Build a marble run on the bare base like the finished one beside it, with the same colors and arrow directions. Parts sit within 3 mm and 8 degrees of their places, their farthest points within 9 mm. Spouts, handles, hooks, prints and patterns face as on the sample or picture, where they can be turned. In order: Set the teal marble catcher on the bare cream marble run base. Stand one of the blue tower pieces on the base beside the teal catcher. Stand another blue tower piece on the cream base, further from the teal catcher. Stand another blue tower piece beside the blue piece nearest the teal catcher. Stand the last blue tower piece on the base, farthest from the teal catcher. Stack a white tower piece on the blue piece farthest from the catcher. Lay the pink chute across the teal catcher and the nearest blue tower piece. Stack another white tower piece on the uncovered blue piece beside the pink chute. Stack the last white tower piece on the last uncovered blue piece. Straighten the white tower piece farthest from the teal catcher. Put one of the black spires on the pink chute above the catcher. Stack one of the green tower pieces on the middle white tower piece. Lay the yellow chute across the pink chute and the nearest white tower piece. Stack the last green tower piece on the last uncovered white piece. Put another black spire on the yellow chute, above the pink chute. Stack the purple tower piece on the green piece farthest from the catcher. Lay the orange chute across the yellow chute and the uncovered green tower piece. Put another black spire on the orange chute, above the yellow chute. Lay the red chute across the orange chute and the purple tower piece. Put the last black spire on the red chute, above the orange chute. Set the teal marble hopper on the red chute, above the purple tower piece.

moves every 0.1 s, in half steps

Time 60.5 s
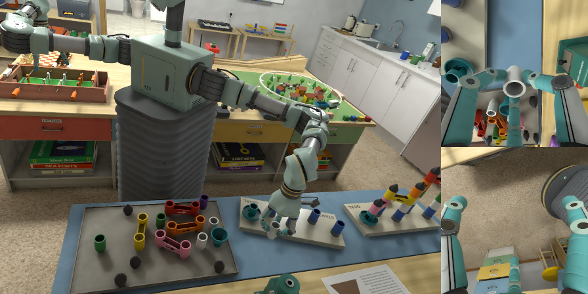C534 R324633567500600501586500449142t500418647i571541647m429541647e341587501 L573663393499600500558500418025t500520645i518490645m482489645e598602459

L650492558
L650492558
L649492559e517498567
L649490559e513496558
L649492559e510492542
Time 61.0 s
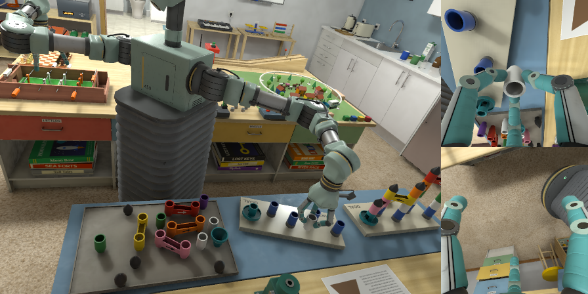C534 R324633567500600501586500449142t500418647i571541647m429541647e341587501 L608662407499600500558500418025t500520645i518490645m482489645e603602476

L648492557e506486532
L643492557e504488518
L628492553
L610494545
L583498533
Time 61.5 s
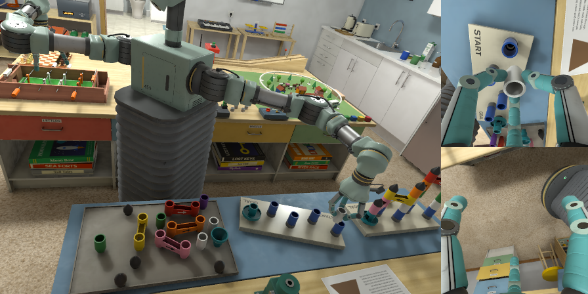C534 R324633567500600501586500449142t500418647i571541647m429541647e341587501 L636661417499600500558500418025t500520645i518490645m482489645e604600480

L561498523
L535498515
hold
L504498505501500497500
Li477513486m523515485
